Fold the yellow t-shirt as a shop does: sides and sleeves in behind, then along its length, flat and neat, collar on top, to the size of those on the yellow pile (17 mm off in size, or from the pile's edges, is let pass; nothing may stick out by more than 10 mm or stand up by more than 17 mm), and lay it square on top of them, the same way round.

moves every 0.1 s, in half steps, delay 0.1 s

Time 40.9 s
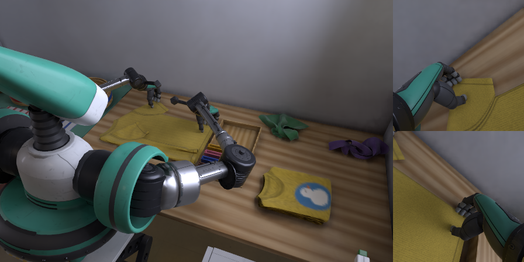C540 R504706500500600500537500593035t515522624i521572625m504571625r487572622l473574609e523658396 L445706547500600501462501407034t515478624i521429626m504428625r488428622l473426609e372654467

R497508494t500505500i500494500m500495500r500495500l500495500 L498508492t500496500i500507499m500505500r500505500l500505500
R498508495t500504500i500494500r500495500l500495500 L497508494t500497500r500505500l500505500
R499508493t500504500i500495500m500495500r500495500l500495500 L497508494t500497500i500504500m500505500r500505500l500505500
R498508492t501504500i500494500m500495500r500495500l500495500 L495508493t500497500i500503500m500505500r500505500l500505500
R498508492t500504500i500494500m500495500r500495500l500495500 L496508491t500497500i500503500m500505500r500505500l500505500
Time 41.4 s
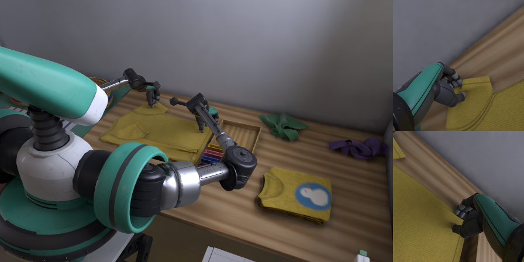C540 R504706498500600500537500593021t515529624i521564626m504564625r487563622l472565609e524658395 L444706545500600501462501407018t515471624i521438625m504436625r488437622l472435609e370655467

R498508492t500503500i500494500m500495500r500495500l500496500 L496508491i500504500m500505500r500505500l500505500
R498510492t500503500i500494499m500495500r500495500l500495500 L497510494t500498500m500505500r500505500l500505500
R498508492t500503500i500494499m500495500r500495500l500495500 L497510494t500498500i500504500m500504500r500505500l500505500
R498508492t500503501i500494500m500495500r500495500l500495500 L496508491t500498501i500504500m500504500r500505500l500505500
R498508495t500503501m500495500r500495500l500495500 Lt500498501i500504500m500504500r500505500l500505500
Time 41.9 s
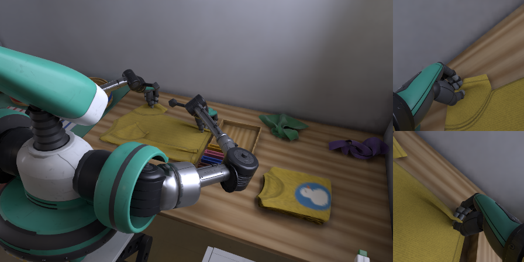C540 R503706496500600501537499593006t515535624i521556625m504556625r487555622l472558609e525658393 L444706544500600501462501407007t515466624i521443625m504444625r488445622l472443609e368656467

R498510495t500503501i500494500m500495500r500495500l500495500 L497510496t500497500i500504500m500505500r500505500l501505500
Rt500505500i500493499m500494500r500495500l501495500 Lt500496500i500504500m500505500r500505500l501505500
R499510497t500506500m500494499l501496500 Lt500495500i500505500m500505500
R501510498t501509497i499493497m500497498 Li500505499m500505500
Rt502524491i498486495m501493496 L498510499t500493500i500506499
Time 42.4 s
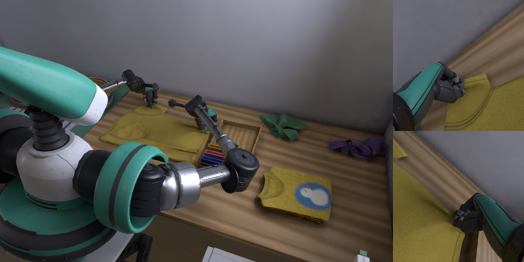C540 R502705496500600501537499593000t515537626i522552626m504551627r487548622l472550609e525658393 L443706543500600501462501407000t515463625i521448626m504450626r488452622l473450609e367656467

Rt504536483i497480491m501489494 Lt501485495i499508497m500505498
R501510498t505540480i497478490m501487494 Lt503471487i498516493m501509495
Lt505461479i498522489m502512493
Lt505461480i496520490
Ri497477489 Lt505463481i494517491
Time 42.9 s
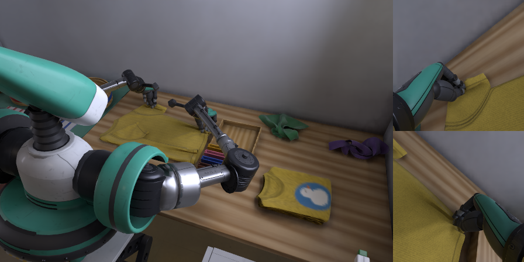C540 R502706496500600501537499593000t514539625i522551626m501550626r487547622l473549609e525658393 L443706542500600501462501407000t515461625i524453625m503452626r488453622l473451609e367656467

Li496520490m503511494
hold
hold
hold
hold
